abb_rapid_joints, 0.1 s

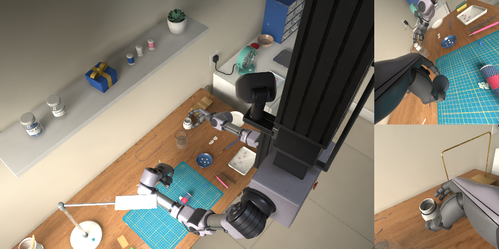R joints 22 9 57 36 -19 35, 668 -313 42, 54 60 -59, 74 -67 0, 67, tips 15 6 125, 24 88 126, 5 88 125, -11 40 66, -27 37 60. L joints 28 1 61 -143 83 96, 540 80 79, 0 1 -100, -17 99 1, 27, tips 15 -16 125, 23 -72 126, 5 -45 62, -12 -43 55, -28 -41 51. Torso joints 583. Base. Camera -100 668 1719, 37 -46 -81, -81 -58 -5
T_ROB_R: MoveAbsJ [21.7,9.5,56.9,36.5,-19.4,35.5], vmax, fine, tool0;
T_ROB_R: g_MoveTo 66.9;
T_ROB_R: Set_thumb [15.1,5.9,124.6];
T_ROB_R: Set_index [24.2,87.7,125.8];
T_ROB_R: Set_middle [5.0,87.8,125.3];
T_ROB_R: Set_ring [-11.3,40.1,66.0];
T_ROB_R: Set_little [-27.0,37.4,60.0];
T_ROB_L: MoveAbsJ [27.8,1.3,60.7,-142.6,83.2,96.3], vmax, fine, tool0;
T_ROB_L: g_MoveTo 27.2;
T_ROB_L: Set_thumb [15.2,-16.4,124.5];
T_ROB_L: Set_index [22.8,-72.3,125.6];
T_ROB_L: Set_middle [5.0,-44.9,62.4];
T_ROB_L: Set_ring [-11.8,-43.2,55.4];
T_ROB_L: Set_little [-27.8,-40.5,50.7];
Set_torso [583.4];
Set_base [0.0,0.0,0.0];

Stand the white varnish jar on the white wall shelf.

T_ROB_R: MoveAbsJ [25.3,8.2,49.8,40.4,-16.5,29.8], vmax, fine, tool0;
T_ROB_R: g_MoveTo 67.2;
T_ROB_R: Set_thumb [15.1,5.4,124.6];
T_ROB_R: Set_index [24.4,88.1,125.8];
T_ROB_R: Set_middle [5.0,88.1,125.3];
T_ROB_R: Set_ring [-11.3,40.1,65.4];
T_ROB_R: Set_little [-27.0,37.4,60.1];
T_ROB_L: MoveAbsJ [27.8,1.3,60.6,-142.5,83.2,96.3], vmax, fine, tool0;
T_ROB_L: g_MoveTo 12.1;
T_ROB_L: Set_thumb [17.8,-31.0,122.4];
T_ROB_L: Set_index [21.8,-58.5,122.6];
T_ROB_L: Set_middle [5.0,-45.0,62.3];
T_ROB_L: Set_ring [-11.7,-43.2,55.4];
T_ROB_L: Set_little [-27.6,-40.6,50.7];
Set_base [0.1,-0.3,0.0];
